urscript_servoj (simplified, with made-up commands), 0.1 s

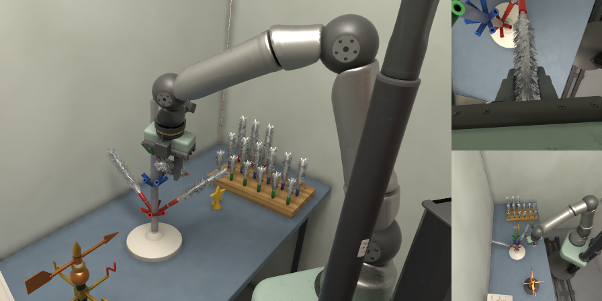R joints -45 13 6 106 -13 57 97, 371 340 304, 18 -4 -98, -62 -78 -8, 30. Torso joints 547. Base. Camera -441 520 787, 83 -33 -45, -33 -94 8
servoj([-0.7933, 0.2295, 0.0977, 1.8565, -0.2291, 0.9869, 1.6878])
rq_move(185)
set_torso([0.547])
set_base([0.000, 0.000, 0.0000])

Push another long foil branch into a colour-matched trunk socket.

servoj([-0.8616, 0.3413, 0.1224, 1.8150, -0.2895, 0.9659, 1.7300])
rq_move(193)
